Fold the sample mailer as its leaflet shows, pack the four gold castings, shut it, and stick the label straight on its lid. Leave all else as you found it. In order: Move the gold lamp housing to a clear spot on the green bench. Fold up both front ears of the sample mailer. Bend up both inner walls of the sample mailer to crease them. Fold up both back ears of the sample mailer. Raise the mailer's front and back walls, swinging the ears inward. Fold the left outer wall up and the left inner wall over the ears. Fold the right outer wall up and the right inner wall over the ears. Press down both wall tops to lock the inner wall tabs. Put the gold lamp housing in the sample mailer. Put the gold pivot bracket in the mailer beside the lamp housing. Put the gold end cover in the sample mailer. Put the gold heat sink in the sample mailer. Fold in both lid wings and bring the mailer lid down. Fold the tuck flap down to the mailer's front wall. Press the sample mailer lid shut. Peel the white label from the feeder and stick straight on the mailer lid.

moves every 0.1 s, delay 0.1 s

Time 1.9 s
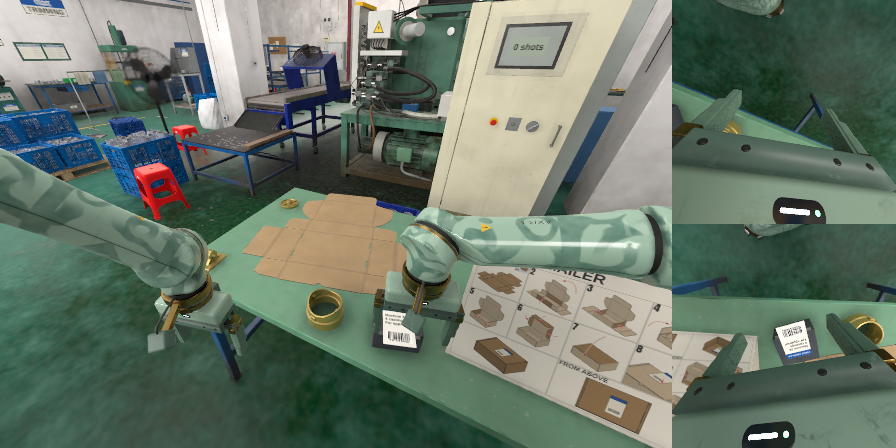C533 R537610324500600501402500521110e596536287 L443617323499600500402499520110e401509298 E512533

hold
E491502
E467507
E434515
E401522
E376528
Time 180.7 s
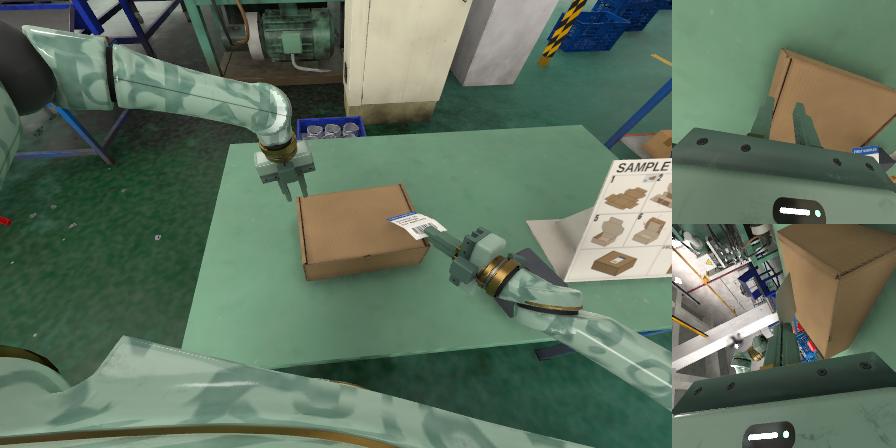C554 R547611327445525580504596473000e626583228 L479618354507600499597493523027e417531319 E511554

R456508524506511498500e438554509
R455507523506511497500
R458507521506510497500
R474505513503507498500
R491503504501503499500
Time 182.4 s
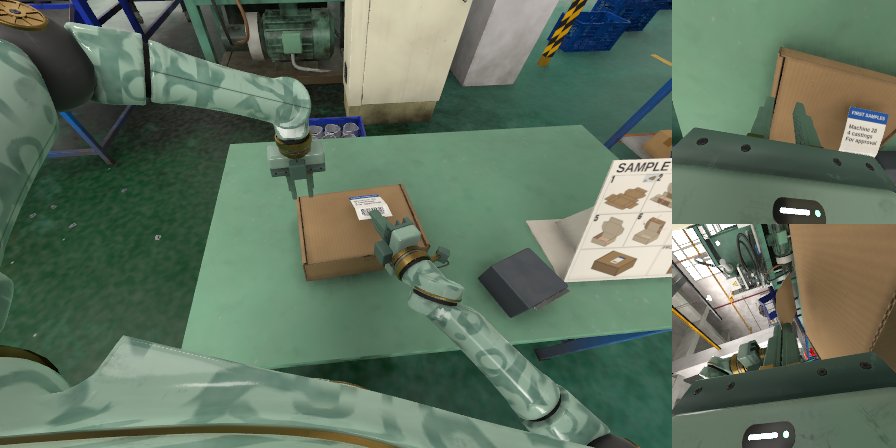C554 R524616340463517591503599483000e589612233 L482618355501600495598500518027e427531322 E511554

R498522495 L552505506
R500519495 L551505506e549511502
R500517495 L549505505e550512499
R500515496 L546506505e548517496
R500509497 L538509503500500499500e540518494
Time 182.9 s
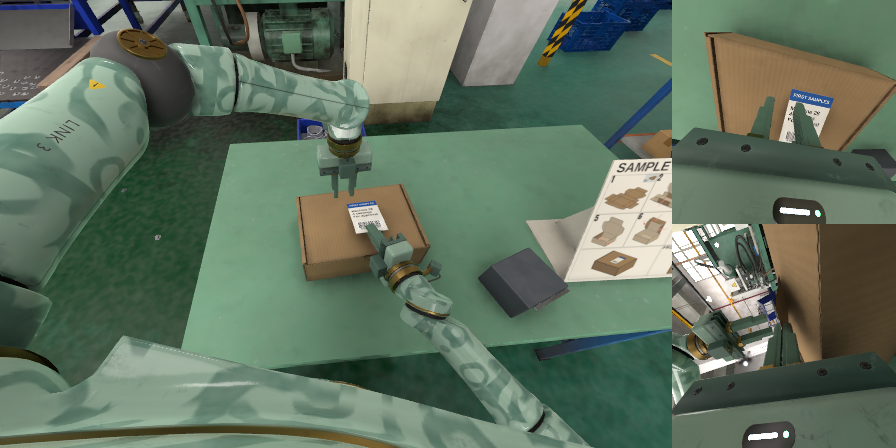C554 R523627338464517592503598483000e583614228 L508621359500600495598501517027e450537324 E511554

R500503499 L527513501e531517494
L516519499e520517495
L507524497e511517496
L502520497
L501511499
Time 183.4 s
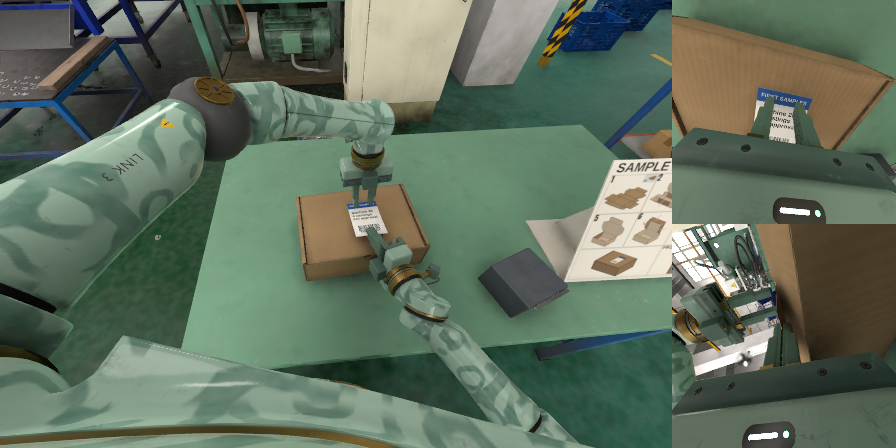C555 R523629337464517592503598483000e582615226 L518630359501600494598500517027e465547320 E511554

L500507500
L500506500
L500507500
hold
hold
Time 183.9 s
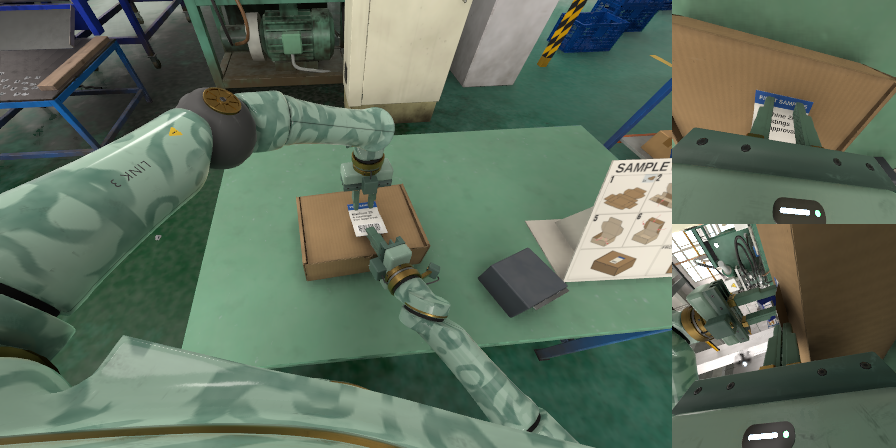C554 R523629338464517592504598483000e582615227 L518632359501600495598500517028e466549320 E511554

R500499499500500501514
hold
hold
R500500499
R501499495
R504498490
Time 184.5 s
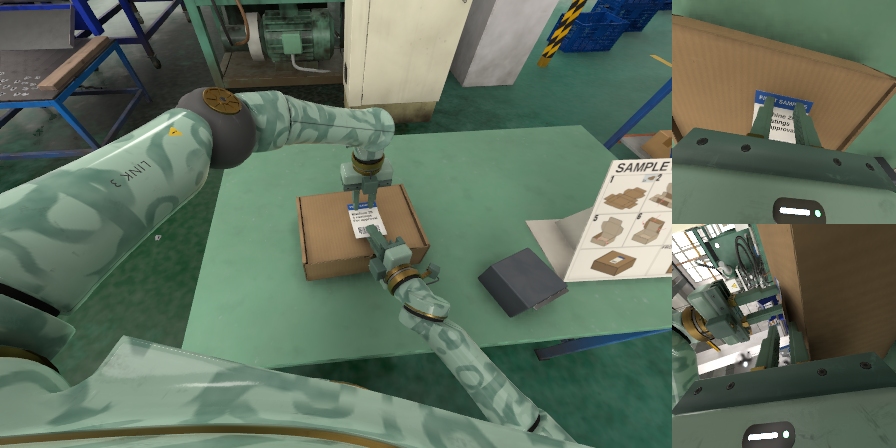C554 R523629338464517592503599483014e581615227 L518632359501600495598500517028e466549320 E511554

R507498487
R507498485
R509494483500500500503
R512487480
R518484483500500500503 L500503500
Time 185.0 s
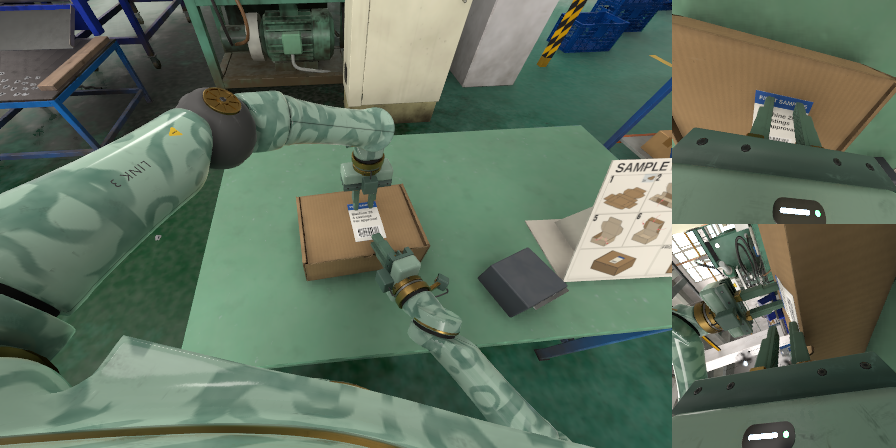C554 R526627330464517592503598483017e586614220 L518632359501600495598500517028e466549320 E511554

R524484492 L500498500
R532484502500500500503 L501496494
R540482507 L503496484
R545481509500500500504 L502501481
R548482511 L501507489
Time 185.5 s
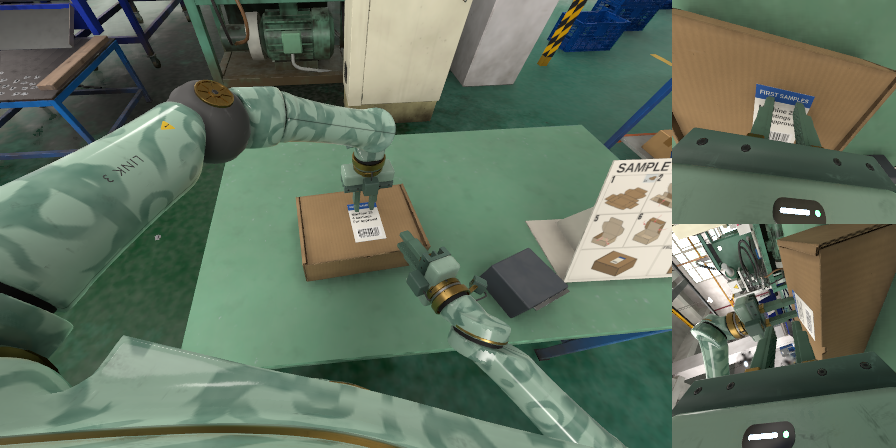C555 R541618326464517592503598483023e602606216 L519631355501600495598500517027e464547320 E511554

R549481512501500500503 L500506497
R549481513 L500497500
R537486510500500500500 L501495494
R518492504 L502497484e497489502
L502502481
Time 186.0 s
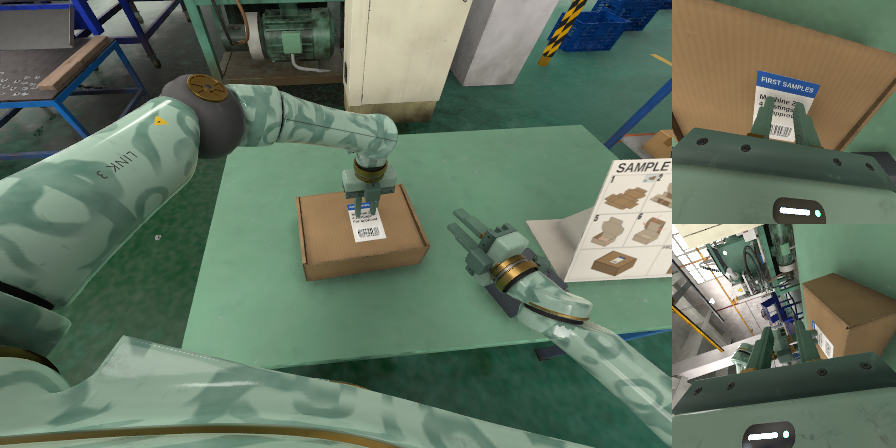C555 R565608332464517592503598483030e620591219 L519632352501600495598500517027e462546321 E511554

L501506489
hold
L500497500
L501495495
L502496484
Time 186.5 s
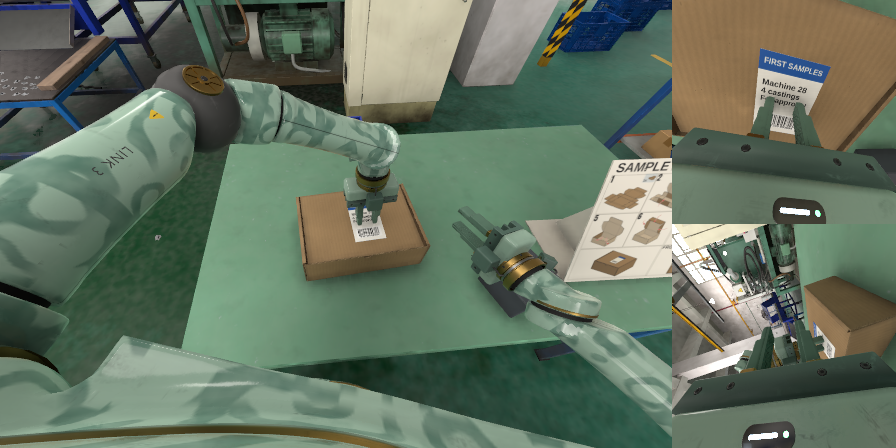C554 R567608332464517592503598483030e621590219 L520632347501600495598500517027e462544321 E511554

L502501482
L502507490
hold
L500496500
L501494494
